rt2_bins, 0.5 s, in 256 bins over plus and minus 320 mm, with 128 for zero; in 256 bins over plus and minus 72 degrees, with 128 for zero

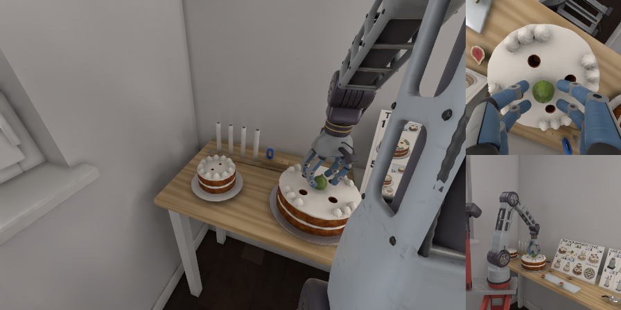R 607 -266 127, 0 -1 -100, 31 95 0, 43, tips 18 -30 146, 18 29 146, -18 29 146, -18 -29 146. Base. Head -26 34. Camera 323 152 507, 74 -36 -57, -43 -90 0

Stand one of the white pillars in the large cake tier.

0 128 128 138 128 128 128 165 128 128 128 128 127 128 128 128 128 128 128 128 128 128 128 128 128
